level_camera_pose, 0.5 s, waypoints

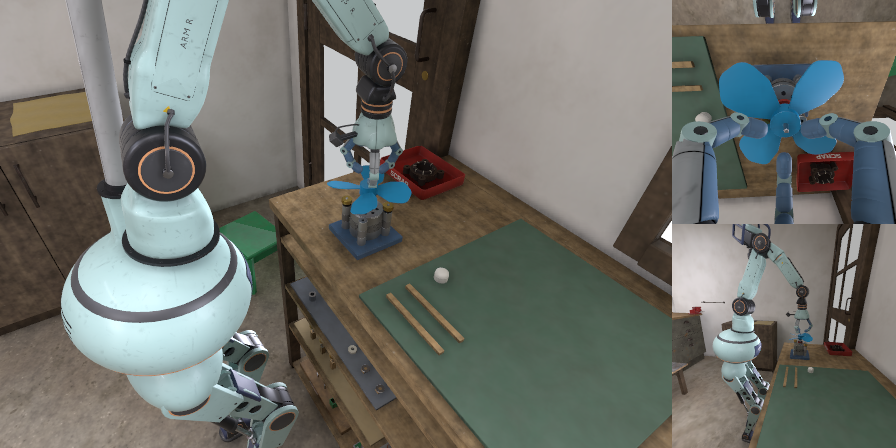R 82 491 765, 0 100 4, 1 -4 100, 40, tips 0 -28 133, 25 14 133, -24 14 133. Base. Camera 666, 1 63 77, 100 -1 0
R521623441500600504501496600040t500500500i500500500m500500500 B500500500

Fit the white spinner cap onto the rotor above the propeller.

R541623423500600504501496600042t500499500i501500500m499500500 B499500500
